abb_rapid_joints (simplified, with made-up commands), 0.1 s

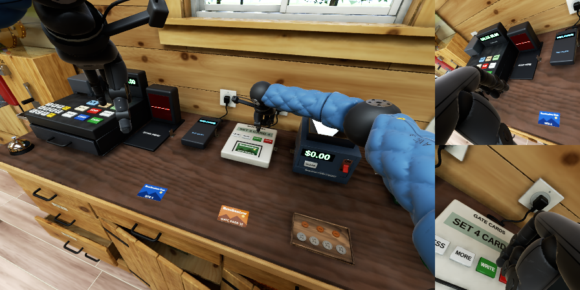R joints 89 42 -94 57 54 -71 78, 674 -475 97, 1 -1 -100, 59 -81 1, 0, tips 23 44 80, 23 47 124, 6 44 75, -13 40 67. L joints 113 11 -77 93 73 -100 78, 498 -16 359, 0 0 -100, -100 0 0, 96, tips 17 13 122, 29 -106 123, 6 -107 125, -18 -107 121. Torso joints 409. Camera 125 -38 527, 73 -33 -60, -41 -91 0
T_ROB_R: MoveAbsJ [89.1,42.3,-93.7,57.2,53.9,-71.1,77.5], v10, fine, tool0;
T_ROB_R: g_MoveTo 0.0;
T_ROB_R: Set_thumb [23.2,44.0,80.4];
T_ROB_R: Set_index [23.4,46.7,123.6];
T_ROB_R: Set_middle [5.6,44.3,74.6];
T_ROB_R: Set_ring [-13.1,40.4,66.8];
T_ROB_L: MoveAbsJ [113.0,11.0,-76.6,92.6,72.9,-100.3,78.0], v10, fine, tool0;
T_ROB_L: g_MoveTo 96.0;
T_ROB_L: Set_thumb [16.9,12.6,122.0];
T_ROB_L: Set_index [29.1,-105.9,123.5];
T_ROB_L: Set_middle [5.6,-106.9,124.6];
T_ROB_L: Set_ring [-18.0,-107.0,121.0];
Set_torso [408.5];

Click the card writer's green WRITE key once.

T_ROB_R: MoveAbsJ [92.0,45.6,-93.2,66.7,53.7,-77.3,80.5], v400, fine, tool0;
T_ROB_R: Set_thumb [23.2,44.2,80.1];
T_ROB_R: Set_index [23.5,46.0,123.8];
T_ROB_R: Set_middle [5.6,44.3,74.5];
T_ROB_R: Set_ring [-13.4,40.3,67.0];
T_ROB_L: MoveAbsJ [112.8,11.1,-76.8,92.7,72.8,-100.2,78.1], v10, fine, tool0;
Set_torso [409.7];
